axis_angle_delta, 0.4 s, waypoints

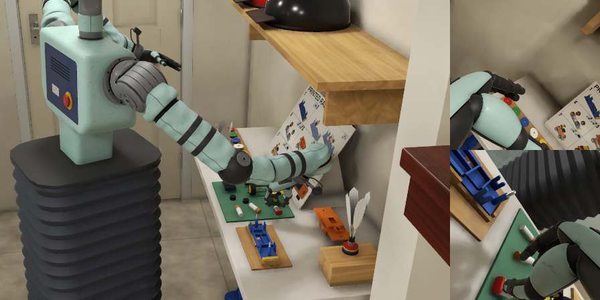R 422 -330 851, 15 25 -96, -82 57 2, 18, tips 13 18 105, 13 61 106, 5 37 62. L 428 297 1106, 35 -90 -26, -84 -42 34, 81, tips 13 10 103, 18 -89 104, 3 -89 105. Base. Camera -619 -1516 1747, 53 74 -42, 82 -57 3

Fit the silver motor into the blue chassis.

right position: 1.7 1.0 -0.8; rotation: 0.14 -0.11 0.98 15.4; gripper: 1.8; thumb: 0.0 0.1 0.0; index: 0.0 0.0 0.0; middle: 0.0 0.0 0.1
left position: 0.0 0.0 0.0
